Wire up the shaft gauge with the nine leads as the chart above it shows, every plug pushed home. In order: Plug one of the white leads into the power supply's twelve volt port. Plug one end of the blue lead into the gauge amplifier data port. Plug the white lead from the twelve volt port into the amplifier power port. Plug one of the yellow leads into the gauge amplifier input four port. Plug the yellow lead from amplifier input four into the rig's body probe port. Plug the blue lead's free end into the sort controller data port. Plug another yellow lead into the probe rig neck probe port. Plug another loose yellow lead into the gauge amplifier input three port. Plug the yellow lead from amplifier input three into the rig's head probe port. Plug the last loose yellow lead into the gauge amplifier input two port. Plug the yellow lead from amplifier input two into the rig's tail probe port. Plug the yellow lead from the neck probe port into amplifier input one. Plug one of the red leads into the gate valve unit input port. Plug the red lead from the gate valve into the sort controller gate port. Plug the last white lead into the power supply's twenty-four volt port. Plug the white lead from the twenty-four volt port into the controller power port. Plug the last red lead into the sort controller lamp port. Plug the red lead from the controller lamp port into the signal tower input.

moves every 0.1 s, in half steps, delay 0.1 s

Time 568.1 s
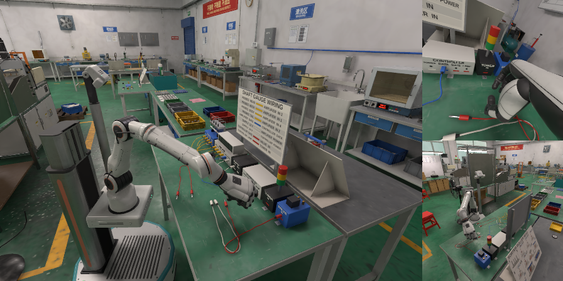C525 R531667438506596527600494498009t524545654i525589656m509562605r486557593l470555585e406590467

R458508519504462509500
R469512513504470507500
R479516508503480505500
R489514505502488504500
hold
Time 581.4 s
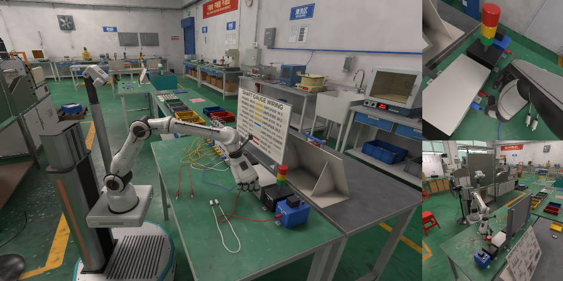C525 R547669470508592538550529419010t524544654i525589656m509562604r486557593l469556584e418593482

R449490452487454496500
R446496451486454494500
R446498451487454493500
R444496452489454492500
R446498451489456492500
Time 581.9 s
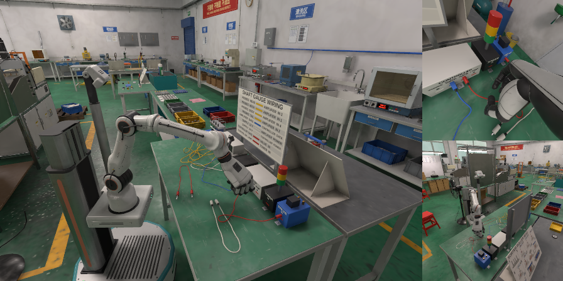C525 R532666455497597525584516449010t524544654i525589656m509562605r486557594l470555584e402586478

R444498450488456490500
R444498450490456489500
R444498452492456488500
R444500450494454487500
R446502451495456489500
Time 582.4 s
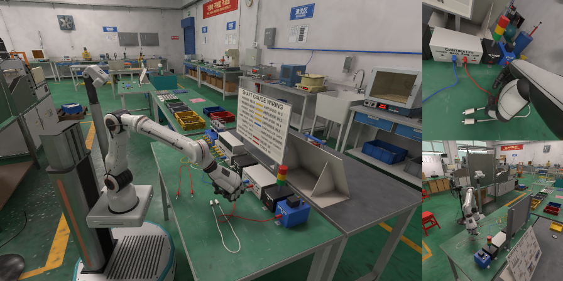C525 R517666441500599515599502488010t524544654i525589656m509562605r486557594l470555584e392584476

R453506454496462491500
R461510466498468492500
R472516476499476494500
R484518486498484496500
R493512495500492500500
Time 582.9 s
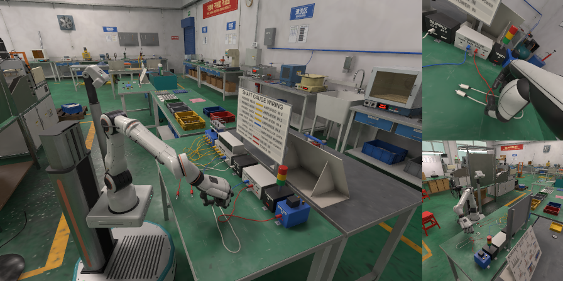C525 R507669431505599512598493518010t524544654i525589656m509562605r486557594l470555584e392584473

hold
R498500501
hold
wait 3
R499500503
hold
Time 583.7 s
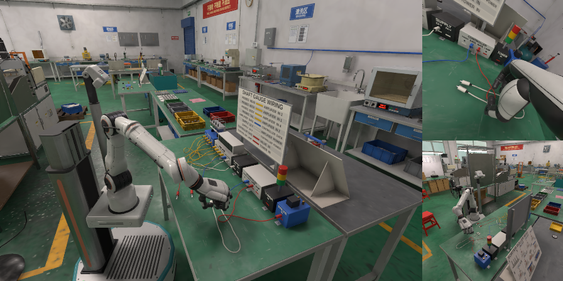C525 R506670431504599512598493520010t524544654i525589656m509562605r486557594l470555584e392584472

R498498501
hold
hold
R496510511
R493524521
R491540531500502500500
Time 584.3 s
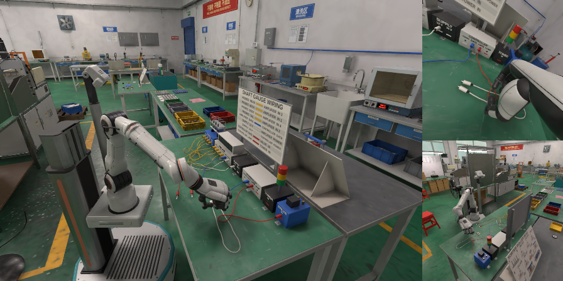C525 R506673433504599512598493520010t524544654i525589656m509562605r486557594l470555584e392584473

R490548534500504500500
R491546527
R495540516
R496530506
R498522501
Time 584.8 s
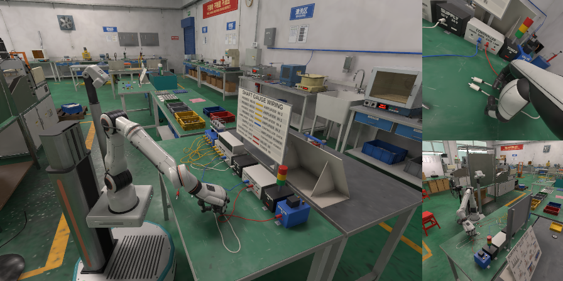C525 R504685439504599512598494518010t524544654i525589656m509562605r486557594l470555584e391584474

R499512498
R500508500
R498504501
hold
hold
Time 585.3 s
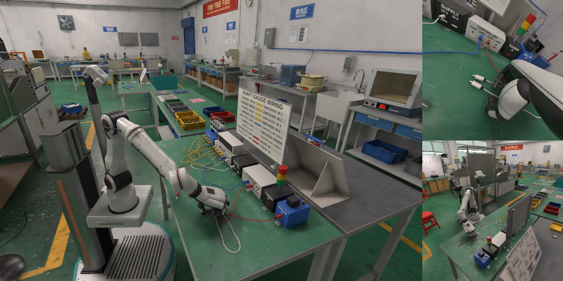C525 R504687439504599512598494518010t524545654i525589656m509562605r486557594l470555584e392584474

hold
Rt500500501
hold
R500502500
hold
R498502501t500504500i501495500
hold
Rt500504500i500495500
Rt500503500i500495500
Ri500495500
